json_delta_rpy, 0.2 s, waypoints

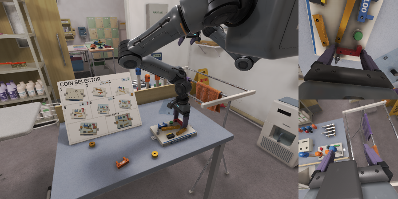R 608 -71 419, 70 0 -72, 0 -100 0, 94. L 250 180 36, 0 0 -100, 100 2 0, 79. Base. Camera -359 627 547, 83 -35 -45, -39 -92 -2

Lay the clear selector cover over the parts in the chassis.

{"right": {"position": {"x": -0.1, "y": 0.1, "z": 0.9}, "rotation": {"roll": -0.2, "pitch": 0.6, "yaw": 0.0}}, "left": {"position": {"x": 9.2, "y": -3.9, "z": 40.0}, "rotation": {"roll": 0.0, "pitch": -0.1, "yaw": -0.6}, "grip": 0.75}, "base": {"forward": 0.1, "left": 0.0, "turn_left": 0.0}}
